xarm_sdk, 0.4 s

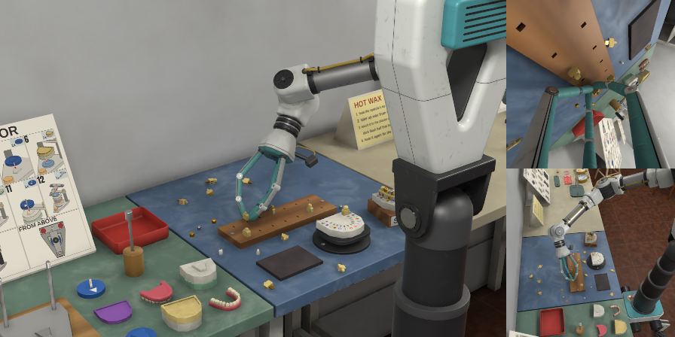R 551 -22 28, -24 66 -71, -29 65 70, 1, tips 0 -1 197, 10 5 199, -8 0 197. Base. Camera -753 878 869, 74 -52 -42, -58 -82 -1
arm.set_servo_cartesian([551.1, -22.0, 28.3, 135.6, 1.9, -158.0])
arm.set_gripper_position(3)
arm.move_thumb(0.0, -0.8, 197.3)
arm.move_index(10.4, 4.6, 199.2)
arm.move_middle(-8.1, 0.3, 197.4)
base.move(0.0, 0.0, 0.0)

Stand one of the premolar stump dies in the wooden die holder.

arm.set_servo_cartesian([550.8, -22.1, 24.3, 135.6, 1.9, -158.0])
arm.set_gripper_position(0)
arm.move_thumb(0.0, -0.5, 196.9)
arm.move_index(3.1, 1.6, 196.2)
arm.move_middle(-3.1, 2.2, 196.4)
base.move(0.0, -0.1, 0.0)
